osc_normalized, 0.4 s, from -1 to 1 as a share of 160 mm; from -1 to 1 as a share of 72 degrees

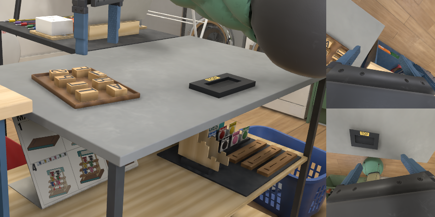R 654 -349 316, 0 0 -100, 0 -100 0, 110. L 830 326 221, 0 0 -100, 0 100 0, 110. Base. Camera 435 1051 404, 31 -88 -35, -93 -36 8

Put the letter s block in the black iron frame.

[0.013, -0.016, -0.011, 0.000, 0.002, 0.000, -1.00, 0.011, -0.013, -0.002, 0.000, 0.002, 0.000, -1.00, 0.280, -0.265, 0.001]
